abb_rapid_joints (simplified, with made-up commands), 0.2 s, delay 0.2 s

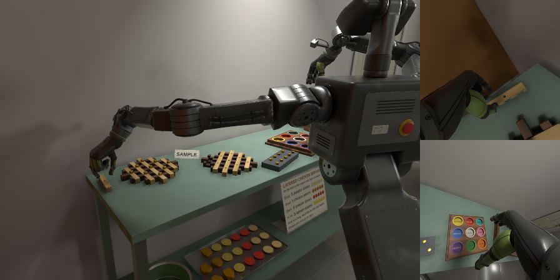R joints 117 37 -84 109 -98 93 -108, 463 -103 328, 1 0 -100, 100 0 1, 96, tips 15 -12 123, 21 106 124, 4 106 125, -13 107 122, -28 104 102. L joints 27 85 -33 56 52 -77 86, 289 808 59, 0 0 -100, 36 -93 0, 16, tips 15 -25 124, 16 -69 125, 6 -43 74, -10 -40 66, -22 -39 59. Torso joints 417. Base. Camera -663 638 484, 92 -21 -32, -22 -98 0
T_ROB_R: MoveAbsJ [117.0,36.7,-83.8,109.4,-97.9,92.7,-108.0], v10, fine, tool0;
T_ROB_R: g_MoveTo 96.0;
T_ROB_R: Set_thumb [15.0,-12.0,123.1];
T_ROB_R: Set_index [21.1,105.6,124.2];
T_ROB_R: Set_middle [4.0,106.3,125.3];
T_ROB_R: Set_ring [-12.5,106.7,121.6];
T_ROB_R: Set_little [-28.1,104.4,102.2];
T_ROB_L: MoveAbsJ [27.0,84.6,-33.3,55.6,52.2,-77.1,86.3], v10, fine, tool0;
T_ROB_L: g_MoveTo 16.2;
T_ROB_L: Set_thumb [14.9,-25.0,124.1];
T_ROB_L: Set_index [15.5,-69.2,125.2];
T_ROB_L: Set_middle [6.2,-43.1,73.8];
T_ROB_L: Set_ring [-10.0,-40.1,66.0];
T_ROB_L: Set_little [-21.7,-39.1,59.1];
Set_torso [416.6];
Set_base [0.0,0.0,0.0];

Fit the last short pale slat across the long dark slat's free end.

T_ROB_R: Set_thumb [14.9,-12.0,123.1];
T_ROB_L: MoveAbsJ [25.6,81.8,-34.0,53.6,51.1,-74.2,87.8], v80, fine, tool0;
T_ROB_L: g_MoveTo 16.0;
T_ROB_L: Set_thumb [15.0,-24.8,124.1];
T_ROB_L: Set_index [15.4,-69.1,125.2];
T_ROB_L: Set_middle [6.6,-43.1,73.3];
T_ROB_L: Set_ring [-10.1,-40.5,65.6];
T_ROB_L: Set_little [-21.3,-39.5,58.8];
